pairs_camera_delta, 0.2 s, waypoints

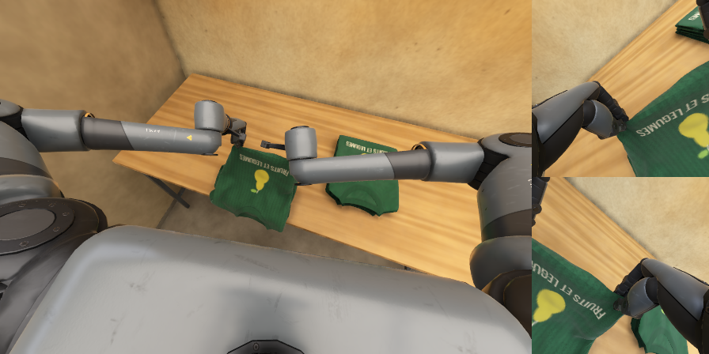R 94 -61 635, -3 54 84, 33 -79 52, 2, tips 13 35 124, 24 53 126, 6 55 126, -13 46 120. L -100 -126 669, -3 54 84, -34 79 -52, 0, tips 13 -39 123, 24 -49 125, 6 -53 125, -13 -47 121. Base. Head 9 62. Camera 733, 0 -47 -88

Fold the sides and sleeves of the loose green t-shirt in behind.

R: position x=+3 y=-3 z=+9 rotation rx=-0.1 ry=+0.3 rz=+0.5 grip=-2 thumb thumb_x=+10 thumb_y=+40 thumb_z=-22 index index_x=-2 index_y=-28 index_z=-14 middle middle_x=+0 middle_y=-15 middle_z=-8 ring ring_x=+1 ring_y=-4 ring_z=-2 | L: position x=+3 y=-3 z=+9 rotation rx=+0.0 ry=+0.1 rz=+0.2 thumb thumb_x=+9 thumb_y=-38 thumb_z=-22 index index_x=-2 index_y=+24 index_z=-13 middle middle_x=+0 middle_y=+14 middle_z=-8 ring ring_x=+0 ring_y=+0 ring_z=+0 | base forward=+0 left=+0 turn_left=-0.1 | head pan=+0.0 tilt=-0.3
